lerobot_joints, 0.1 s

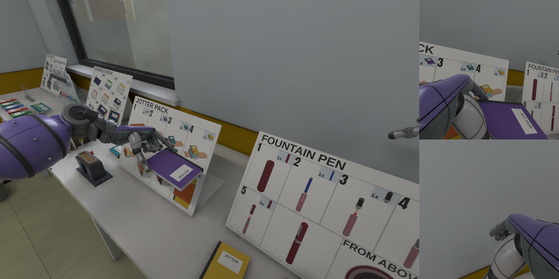R joints 98 68 -66 114 46 -58 117, 600 -252 340, 58 58 -57, 71 -71 0, 96, tips 15 -12 123, 21 105 124, 4 106 126, -12 107 122. L joints 63 69 -39 82 127 -62 -5, 501 292 201, -20 -74 -64, -96 27 -1, 58, tips 15 2 125, 15 -96 126, 7 -45 62, -10 -43 56. Torso joints 478. Base. Head 19 33. Camera 147 29 530, 80 27 -54, 32 -95 0
{"right_j1.pos": 98.0, "right_j2.pos": 68.3, "right_j3.pos": -65.8, "right_j4.pos": 113.6, "right_j5.pos": 46.4, "right_j6.pos": -57.9, "right_j7.pos": 117.3, "right_grip.pos": 100, "right_thumb_x.pos": 15.2, "right_thumb_y.pos": -12.3, "right_thumb_z.pos": 123.0, "right_index_x.pos": 21.2, "right_index_y.pos": 105.5, "right_index_z.pos": 124.3, "right_middle_x.pos": 3.6, "right_middle_y.pos": 106.0, "right_middle_z.pos": 125.7, "right_ring_x.pos": -12.5, "right_ring_y.pos": 107.1, "right_ring_z.pos": 121.7, "left_j1.pos": 62.5, "left_j2.pos": 68.7, "left_j3.pos": -39.4, "left_j4.pos": 82.4, "left_j5.pos": 127.1, "left_j6.pos": -62.1, "left_j7.pos": -5.1, "left_grip.pos": 60, "left_thumb_x.pos": 14.9, "left_thumb_y.pos": 2.1, "left_thumb_z.pos": 124.8, "left_index_x.pos": 15.3, "left_index_y.pos": -96.4, "left_index_z.pos": 126.4, "left_middle_x.pos": 6.7, "left_middle_y.pos": -45.0, "left_middle_z.pos": 62.4, "left_ring_x.pos": -9.9, "left_ring_y.pos": -42.9, "left_ring_z.pos": 55.7, "t1.pos": 478.5, "forward.pos": 0.0, "left.pos": 0.0, "turn_left.pos": 0.0, "pan.pos": 18.7, "tilt.pos": 32.6}

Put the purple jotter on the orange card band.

{"right_j1.pos": 98.0, "right_j2.pos": 68.9, "right_j3.pos": -65.7, "right_j4.pos": 114.2, "right_j5.pos": 46.5, "right_j6.pos": -57.8, "right_j7.pos": 117.5, "right_grip.pos": 100, "right_thumb_x.pos": 15.5, "right_thumb_y.pos": -12.2, "right_thumb_z.pos": 123.4, "right_index_x.pos": 21.2, "right_index_y.pos": 105.6, "right_index_z.pos": 124.4, "right_middle_x.pos": 3.6, "right_middle_y.pos": 106.2, "right_middle_z.pos": 125.7, "right_ring_x.pos": -12.4, "right_ring_y.pos": 107.3, "right_ring_z.pos": 121.7, "left_j1.pos": 62.1, "left_j2.pos": 69.3, "left_j3.pos": -39.2, "left_j4.pos": 83.4, "left_j5.pos": 127.4, "left_j6.pos": -61.6, "left_j7.pos": -4.9, "left_grip.pos": 44, "left_thumb_x.pos": 17.1, "left_thumb_y.pos": -38.6, "left_thumb_z.pos": 121.9, "left_index_x.pos": 17.2, "left_index_y.pos": -57.4, "left_index_z.pos": 125.9, "left_middle_x.pos": 6.7, "left_middle_y.pos": -44.6, "left_middle_z.pos": 62.6, "left_ring_x.pos": -9.9, "left_ring_y.pos": -42.4, "left_ring_z.pos": 56.0, "t1.pos": 478.5, "forward.pos": -37.6, "left.pos": -14.6, "turn_left.pos": -1.7, "pan.pos": 18.7, "tilt.pos": 32.5}
